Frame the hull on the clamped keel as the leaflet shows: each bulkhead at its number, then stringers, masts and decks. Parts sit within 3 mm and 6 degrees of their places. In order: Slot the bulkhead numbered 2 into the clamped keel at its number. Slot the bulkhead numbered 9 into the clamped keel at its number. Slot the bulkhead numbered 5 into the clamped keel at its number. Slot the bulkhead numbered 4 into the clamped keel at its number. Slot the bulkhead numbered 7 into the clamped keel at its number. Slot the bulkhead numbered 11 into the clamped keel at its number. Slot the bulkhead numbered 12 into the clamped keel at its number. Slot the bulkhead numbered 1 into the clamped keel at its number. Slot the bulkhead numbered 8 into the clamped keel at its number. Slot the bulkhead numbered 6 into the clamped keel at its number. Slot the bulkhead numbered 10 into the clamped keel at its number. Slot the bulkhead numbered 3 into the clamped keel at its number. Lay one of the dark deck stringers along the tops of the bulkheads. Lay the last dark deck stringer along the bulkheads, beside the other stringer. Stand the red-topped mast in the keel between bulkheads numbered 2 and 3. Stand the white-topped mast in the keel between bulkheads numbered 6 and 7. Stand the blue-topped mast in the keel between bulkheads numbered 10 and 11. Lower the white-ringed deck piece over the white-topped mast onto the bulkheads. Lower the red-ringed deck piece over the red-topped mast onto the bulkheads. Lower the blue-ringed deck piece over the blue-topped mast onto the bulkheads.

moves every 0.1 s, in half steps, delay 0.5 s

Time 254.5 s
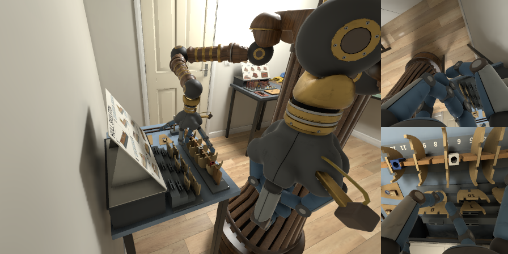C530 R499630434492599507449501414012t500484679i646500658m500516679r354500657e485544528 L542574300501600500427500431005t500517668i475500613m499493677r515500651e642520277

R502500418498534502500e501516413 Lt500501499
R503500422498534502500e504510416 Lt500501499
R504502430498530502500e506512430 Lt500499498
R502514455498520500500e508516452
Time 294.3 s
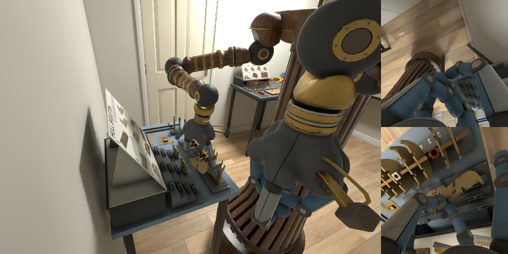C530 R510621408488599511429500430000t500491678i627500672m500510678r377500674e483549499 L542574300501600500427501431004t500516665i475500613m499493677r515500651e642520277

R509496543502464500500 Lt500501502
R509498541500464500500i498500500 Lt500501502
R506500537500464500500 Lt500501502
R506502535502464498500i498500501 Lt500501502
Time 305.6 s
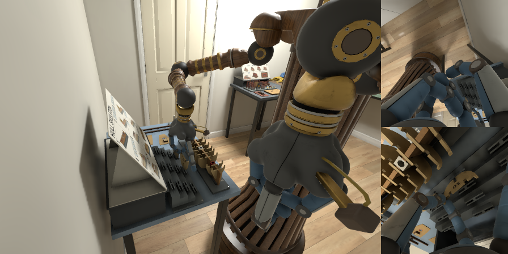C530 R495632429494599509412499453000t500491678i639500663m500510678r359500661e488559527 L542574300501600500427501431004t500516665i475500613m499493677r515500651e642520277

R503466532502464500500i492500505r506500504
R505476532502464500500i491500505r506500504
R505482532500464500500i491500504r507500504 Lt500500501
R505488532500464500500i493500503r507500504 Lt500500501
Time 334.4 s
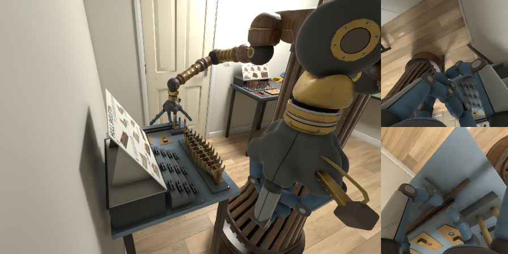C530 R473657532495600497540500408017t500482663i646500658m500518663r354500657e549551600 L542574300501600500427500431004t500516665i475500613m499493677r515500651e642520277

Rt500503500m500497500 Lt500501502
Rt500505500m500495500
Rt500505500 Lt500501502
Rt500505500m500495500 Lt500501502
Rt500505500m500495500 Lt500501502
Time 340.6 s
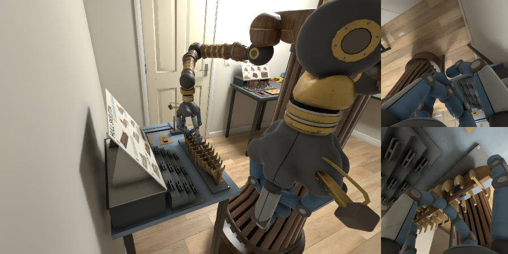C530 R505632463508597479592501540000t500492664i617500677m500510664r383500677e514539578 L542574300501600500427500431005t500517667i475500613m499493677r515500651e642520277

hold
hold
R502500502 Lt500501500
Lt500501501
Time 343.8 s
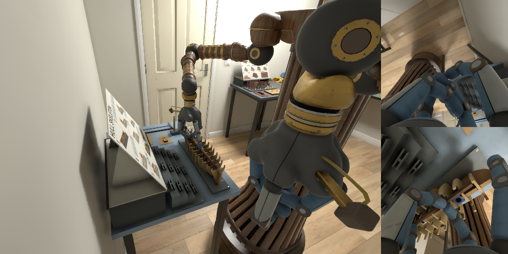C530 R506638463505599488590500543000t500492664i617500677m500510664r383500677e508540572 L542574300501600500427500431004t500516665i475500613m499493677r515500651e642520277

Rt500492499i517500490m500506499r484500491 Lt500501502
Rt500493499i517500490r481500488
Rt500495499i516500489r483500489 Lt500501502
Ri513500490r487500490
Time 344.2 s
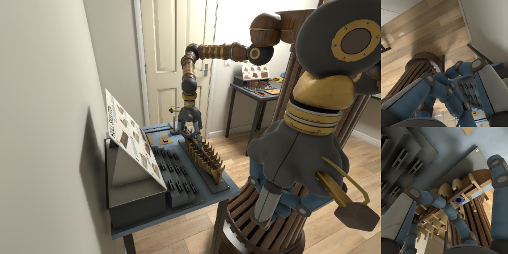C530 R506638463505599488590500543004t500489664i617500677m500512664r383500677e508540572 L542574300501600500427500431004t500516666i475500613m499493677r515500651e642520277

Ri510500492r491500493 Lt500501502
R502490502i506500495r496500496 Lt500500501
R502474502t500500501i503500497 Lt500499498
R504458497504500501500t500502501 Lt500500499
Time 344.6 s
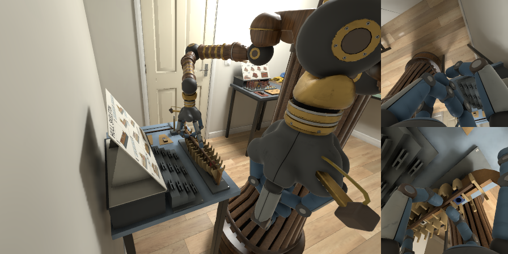C530 R506638463505599488590500543018t500480662i635500666m500518663r364500665e508540571 L542574300501600500427500431005t500517668i475500613m499493677r515500651e642520277

R507448491511500504500i501500499r495500496 Lt500501499
R508466488511502504500t500502500 Lt500500498
R507502493
R502518500t500501500 Lt500498498
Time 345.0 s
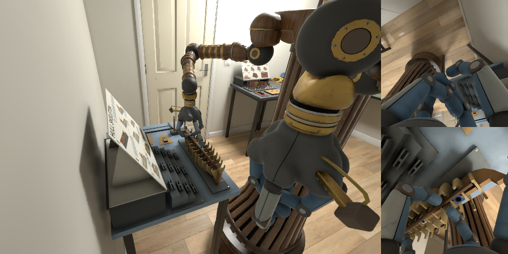C530 R506635463505599488590500543020t500479662i645500659m500518663r359500662e508538572 L542574300501600500427500431005t500517669i475500613m499493677r515500651e642520277

R500512502500498500500 Lt500499498
hold
hold
R502498502
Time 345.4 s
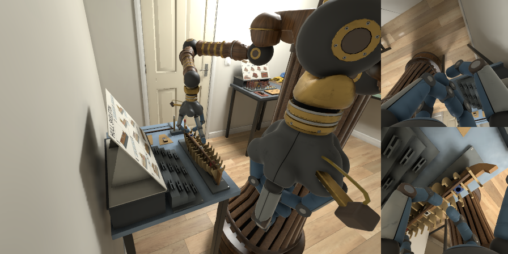C530 R507630461503600495591500542018t500481663i646500657m500518663r355500658e503534566 L542574300501600500427500431005t500517666i475500613m499493677r515500651e642520277

hold
R502502502 Lt500500501
R503518504
R501532504
R500532502 Lt500500501
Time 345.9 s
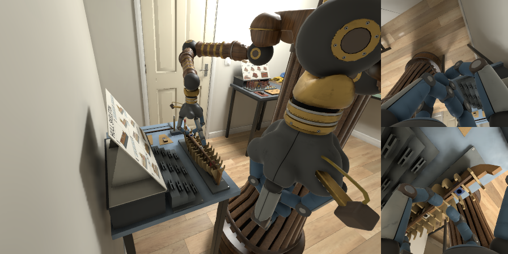C530 R507631461503600495590500543017t500482663i646500657m500518663r354500658e503535566 L542574300501600500427500431004t500516664i475500613m499493677r515500651e642520277

R502526502
R502514502 Lt500501501
Lt500501502
hold
Lt500501502
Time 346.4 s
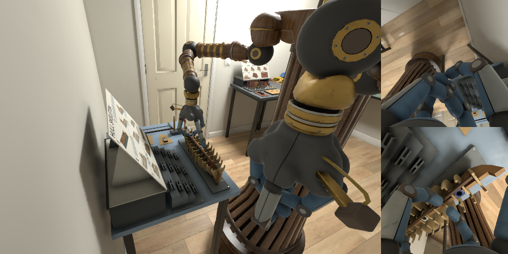C530 R507636461503600495590500543017t500482663i646500657m500518663r354500658e503538566 L542574300501600500427500431004t500516665i475500613m499493677r515500651e642520277

Rt500503500m500497500 Lt500501502
Rt500505500m500495500 Lt500501502
Rt500505500 Lt500501502
Rt500505500m500495500
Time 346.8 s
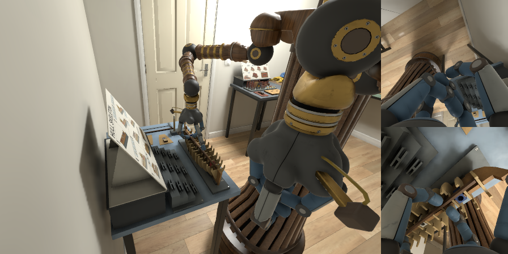C530 R507639461503600495590500543017t500482663i646500657m500518663r354500658e503540566 L542574300501600500427500431005t500517668i475500613m499493677r515500651e642520277

Rt500505500m500495500 Lt500499498
Rt500505500m500495500 Lt500501499
Rt500505500m500495500 Lt500501499
Rt500502499m500497498 Lt500500498
Rt500503496i496500503m500495495r503500502
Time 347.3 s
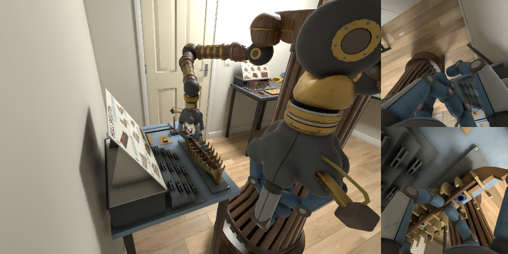C530 R507639462503600495590500543008t500487663i646500657m500514663r354500658e503540566 L542574300501600500427500431007t500519670i475500613m499493677r515500651e642520277

Ri495500505r504500503 Lt500498498
Rt500504497i495500505m500494496r506500505 Lt500498497
Rt500505498i494500505m500493497r506500505
Rt500505497i497500502m500493496r506500505
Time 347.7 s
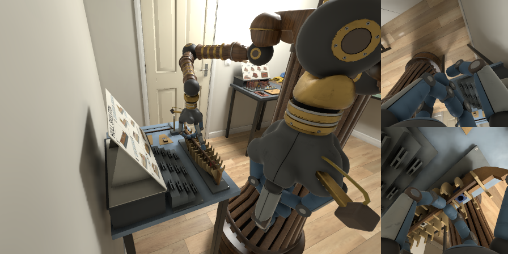C530 R507638461503600495590500543000t500491664i646500657m500511664r354500658e503539566 L542574300501600500427500431007t500519669i475500613m499493677r515500651e642520277

Rt500506497i498500501m500492495r507500505
Rt500506496i496500503m500491494r506500504
Rt500507495i493500505m500490493r506500504
R502498502i492500505m500489492r505500503
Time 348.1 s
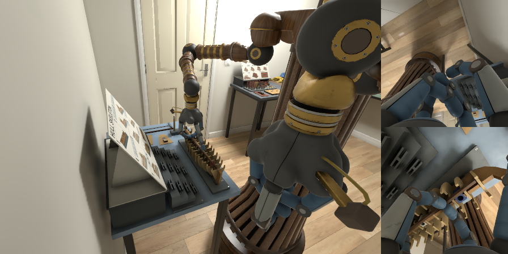C530 R507638461503600495590500543000t500491662i642500661m500510662r359500661e503539566 L542574300501600500427500431005t500517666i475500613m499493677r515500651e642520277

R502480502 Lt500500501
R500460502498500498500t500508493i495500503m500487490r504500503
R498450498489504496500i496500503r504500503 Lt500500501
R495458495483508493500t500509492i495500503m500486489r505500503e529492540 Lt500500501
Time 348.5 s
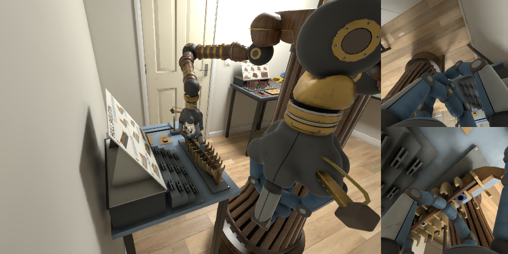C530 R507638461503600495590500543000t500491663i637500665m500510663r366500667e503539566 L542574300501600500427500431004t500516665i475500613m499493677r515500651e642520277

R495490497487506494500e520510525 Lt500501502
R498522500493502497500t500510492i496500502m500485488r504500502e507518505
R500524500t500511491i496500502m500484487r504500502e502520498 Lt500501502
R500508500e500510498
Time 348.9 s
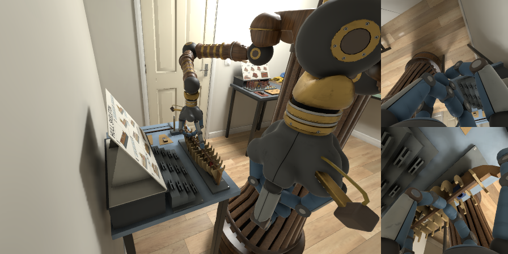C530 R507633461504600493590500543000t500491663i629500670m500510663r371500670e505536569 L542574300501600500427501431004t500516666i475500613m499493677r515500651e642520277

Rt500511490i496500502m500482485r505500502e497500496 Lt500501502
Rt500512490i496500502r505500502 Lt500500501
R502500502i496500502m500481485r505500502 Lt500499498
R502510502500500502500 Lt500500498
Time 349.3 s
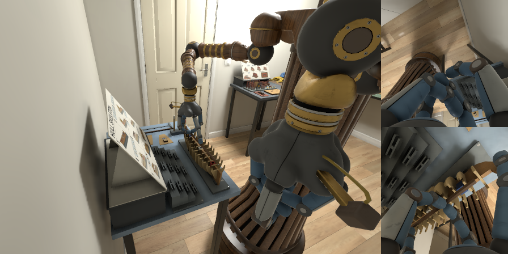C530 R506632460507599485592500540000t500491663i624500673m500510663r376500673e508538572 L542574300501600500427500431005t500517667i475500613m499493677r515500651e642520277

R502518502i497500502r503500502
R502520502500500502500 Lt500500498
R502516502 Lt500499498
R502508502 Lt500498498
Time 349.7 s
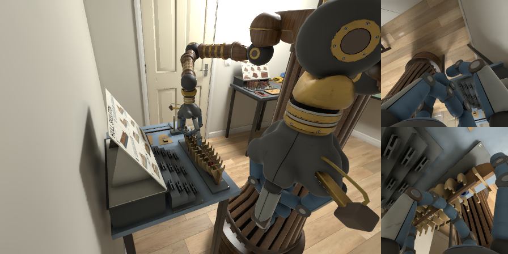C530 R506632460507599485592500540000t500492663i620500675m500510663r381500675e508538572 L542574300501600500427500431006t500518669i475500613m499493677r515500651e642520277

hold
Lt500499499
hold
hold
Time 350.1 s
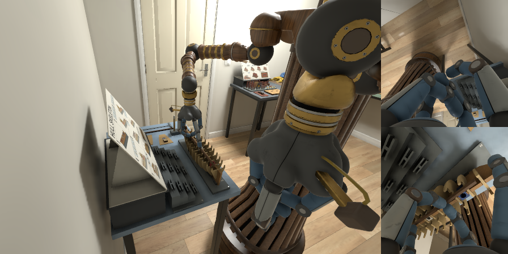C530 R506636460505599485592501540000t500491664i617500677m500509664r383500676e508541571 L542574300501600500427500431005t500517666i475500613m499493677r515500651e642520277

R500502502498500498500
R499506504495500497500
R499508506498500498500 Lt500501501
R499508506
R501508506504500501500 Lt500501501
R501508504507500503500 Lt500500501
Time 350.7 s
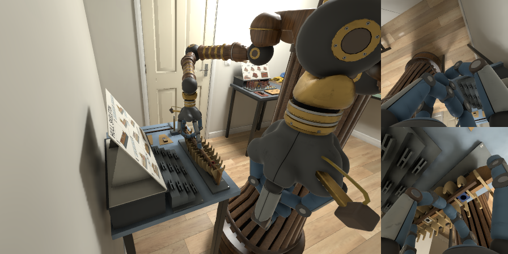C530 R506637460505599485592501540000t500491664i616500677m500509664r383500677e508541572 L542574300501600500427500431003t500515664i475500613m499493677r515500651e642520277

R502506500505500503500 Lt500500501
Lt500500502
Lt500501502
Lt500501502
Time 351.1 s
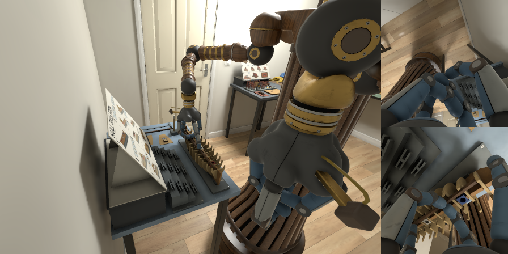C530 R505639461506599484592500540000t500491664i616500677m500509664r383500677e509542572 L542574300501600500427500431004t500516665i475500613m499493677r515500651e642520277

Lt500501502
Rt500507494m500489492 Lt500501502
Rt500501499m500499499 Lt500501502
Rt500499500m500501500 Lt500501501
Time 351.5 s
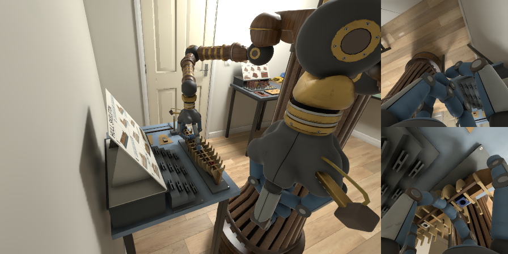C530 R505640461505599487592501540000t500491664i616500677m500509664r383500677e507542571 L542574300501600500427500431005t500517668i475500613m499493677r515500651e642520277

R502500502t500498500m500502500 Lt500500498
Rt500497500m500503500 Lt500501499
Rt500493500i514500492m500508500r485500492 Lt500500499
Rt500492500i520500488m500511500r483500491 Lt500499498
Rt500494499i521500487m500511500r483500490
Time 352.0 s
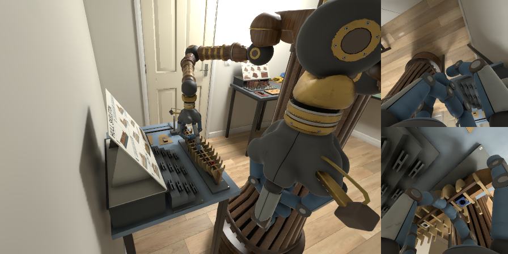C530 R505640461505599487592501540000t500491664i616500677m500510664r384500677e507542571 L542574300501600500427500431006t500518671i475500613m499493677r515500651e642520277

Ri516500489m500509501r485500489 Lt500499498
Ri511500491m500506501r487500490 Lt500498498
R500500502i507500494r490500492 Lt500498498
Rr494500495 Lt500499498
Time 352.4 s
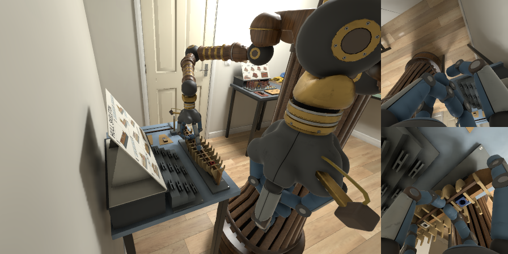C530 R505640461505599487592501540007t500486664i622500674m500513662r377500674e507542571 L542574300501600500427500431007t500519669i475500613m499493677r515500651e642520277

R500490502i503500498m501501502
R502470502502502500500m501500502
R501458504502510500500m500497501
R495462509502522500500m500496499
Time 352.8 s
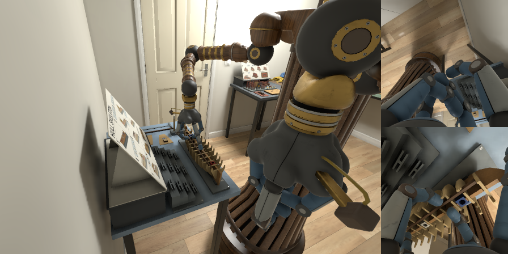C530 R505640461505599487592501540020t500482663i642500661m500521662r358500661e507542571 L542574300501600500427500431005t500517666i475500613m499493677r515500651e642520277

R494474513502532500500m500496499 Lt500500501
R490486514502536500500
R489496516502536500500
R485500521502536500500 Lt500501501
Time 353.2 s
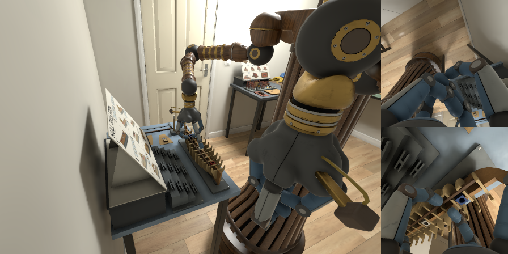C530 R505636461505599488592500538021t500482663i646500657m500523664r354500658e507539571 L542574300501600500427500431004t500516665i475500613m499493677r515500651e642520277

R480500528502538500500 Lt500501502
R474500537502538500500
R469500546502536500500
R464498551502536500500 Lt500501502
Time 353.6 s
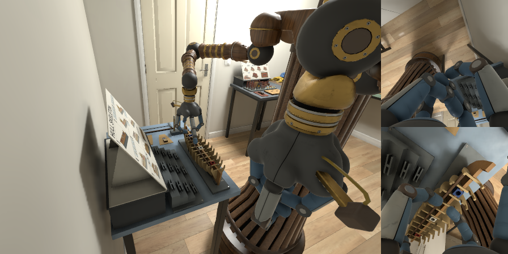C530 R503631464502599488599499515017t500482663i646500658m500519663r354500658e510539574 L542574300501600500427500431004t500516666i475500613m499493677r515500651e642520277

R459498556502536500500
R454500561502536500500e531492529 Lt500501502
R452500563502538500500e531490529
R452502563502538500500 Lt500499498
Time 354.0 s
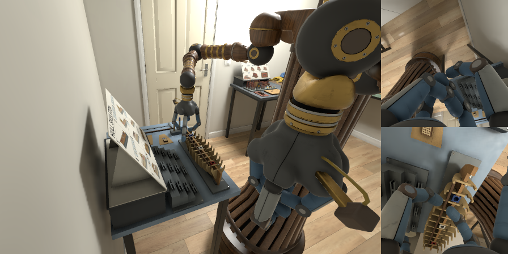C530 R498632471500599489599499486017t500482663i646500658m500518663r354500658e516540580 L542574300501600500427500431005t500517668i475500613m499493677r515500651e642520277

R452508563502536500500 Lt500500499
R452514563502536500500 Lt500500499
R452522563504538499500 Lt500500498
R452528563504538501500
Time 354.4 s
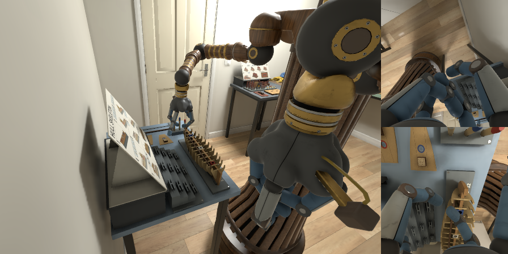C530 R488632483498600491591498459017t500482663i646500658m500518663r354500658e524539587 L542574300501600500427500431006t500518670i475500613m499493677r515500651e642520277

R452536565502536502500 Lt500499498
R452542565502536502500e511524502 Lt500498498
R454546563502536502500e504522497
R456548560502534500500
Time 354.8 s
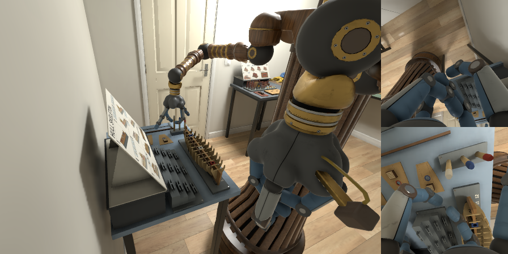C530 R477634497497600493576498435017t500482663i646500658m500518663r354500658e530541591 L542574300501600500427500431006t500518669i475500613m499493677r515500651e642520277

R466548548502528500500
R482544525502516502500
R495532509
R502514502 Lt500501501
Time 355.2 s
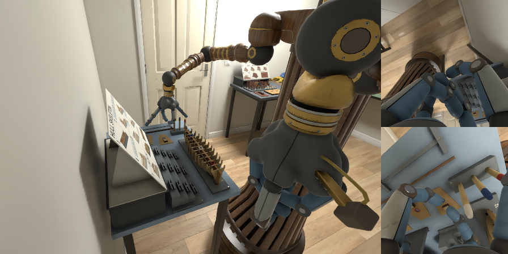C530 R466643512495600496554499416017t500482663i646500658m500518663r354500658e533546593 L542574300501600500427500431004t500516666i475500613m499493677r515500651e642520277

hold
hold
Lt500500501
Lt500500501
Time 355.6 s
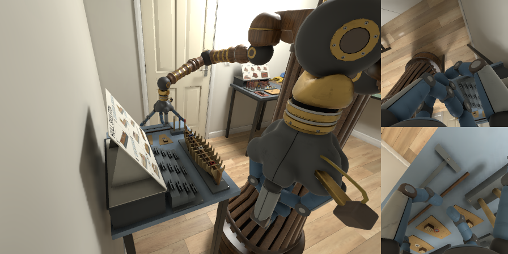C530 R460653520496600497539499408017t500482663i646500658m500518663r354500658e534552592 L542574301501600500427500431003t500515665i475500613m499493677r515500651e642520277

Lt500501501
R502496500 Lt500501501
Lt500501502
hold
